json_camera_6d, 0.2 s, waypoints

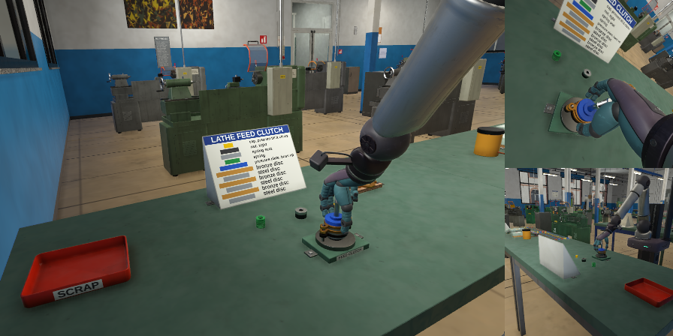R 181 110 680, 3 94 33, -22 -32 92, 59, tips 15 10 125, 23 83 125, 6 84 125, -10 40 66, -21 40 59. Base. Camera 395, -3 -95 -32
{"arm": {"position": [0.181, 0.110, 0.680], "rotation": [-0.976, 0.101, -0.194, -0.217, -0.319, 0.923], "gripper": 0.059, "thumb": [0.015, 0.010, 0.125], "index": [0.023, 0.083, 0.125], "middle": [0.006, 0.084, 0.125], "ring": [-0.010, 0.040, 0.066], "little": [-0.021, 0.040, 0.059]}, "base": [0.000, 0.000, 0.000]}

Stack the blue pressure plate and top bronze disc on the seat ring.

{"arm": {"position": [0.181, 0.110, 0.680], "rotation": [-0.976, 0.097, -0.195, -0.216, -0.305, 0.928], "gripper": 0.052, "thumb": [0.015, 0.015, 0.125], "index": [0.023, 0.078, 0.125], "middle": [0.006, 0.079, 0.125], "ring": [-0.010, 0.041, 0.065], "little": [-0.021, 0.040, 0.059]}, "base": [0.000, 0.000, 0.000]}
